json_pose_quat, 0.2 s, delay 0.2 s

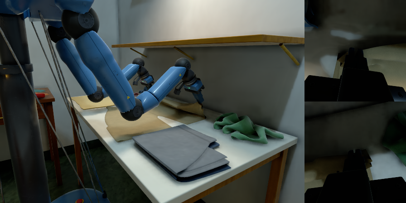R 670 -197 103, 59 1 -81, 0 -100 -1, 3. L 616 189 78, 46 0 -89, 0 -100 0, 6. Base. Camera -81 -905 350, 52 82 -25, 84 -54 0
{"right": {"position": [0.670, -0.197, 0.103], "rotation": [0.004, -0.951, 0.001, -0.309], "gripper": 0.003}, "left": {"position": [0.616, 0.189, 0.078], "rotation": [0.002, -0.972, -0.001, -0.235], "gripper": 0.006}, "base": [0.000, 0.000, 0.000]}

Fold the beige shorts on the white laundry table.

{"right": {"position": [0.664, -0.197, 0.108], "rotation": [0.004, -0.950, 0.001, -0.313], "gripper": 0.001}, "left": {"position": [0.611, 0.189, 0.083], "rotation": [0.002, -0.971, -0.002, -0.239], "gripper": 0.007}, "base": [-0.086, 0.000, 0.000]}
